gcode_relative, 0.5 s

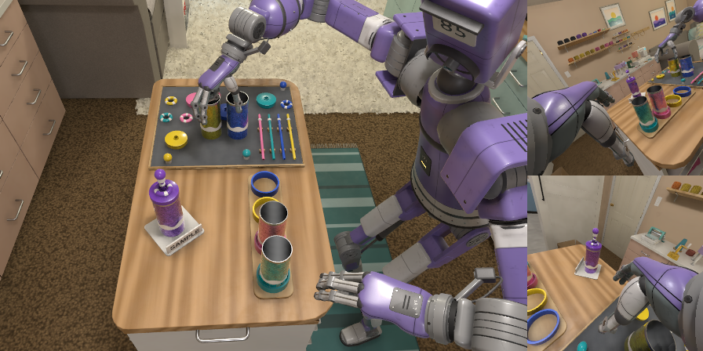R 520 -218 181, -4 31 -95, 96 28 5, 85, tips 15 -3 124, 24 96 126, 6 97 125, -10 40 66. L 382 321 222, 21 -36 -91, -80 47 -37, 96, tips 15 12 123, 21 -106 124, 4 -106 125, -13 -107 122. Base. Camera 622 542 849, -18 -62 -76, -97 23 5

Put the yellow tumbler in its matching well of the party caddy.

T1 G91 G1 X14.4 Y-98.0 Z0.4 A-14.6 B-2.3 C6.2 S84.9
